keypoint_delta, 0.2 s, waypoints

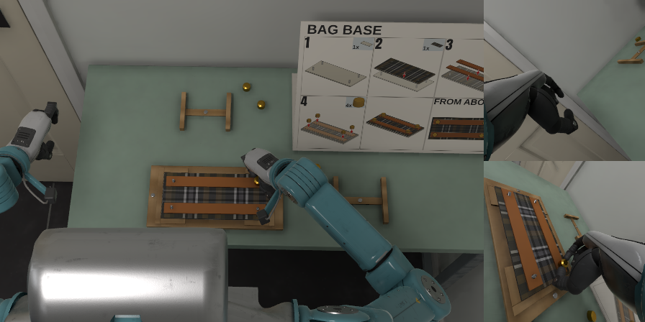R 28 1287 497, 0 100 -1, -56 0 83, 9, tips 18 30 106, 18 64 109, 6 44 70. L -382 1192 567, 8 91 41, -18 42 -89, 19, tips 17 -23 106, 17 -70 108, 6 -43 74. Base. Camera 1310, -1 92 39, 100 1 0

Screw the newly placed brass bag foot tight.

R500500500498500504503500497t489502500i510497500m500500499 L500500500499502496501498504t500500500i500500499m500500500 B500500500
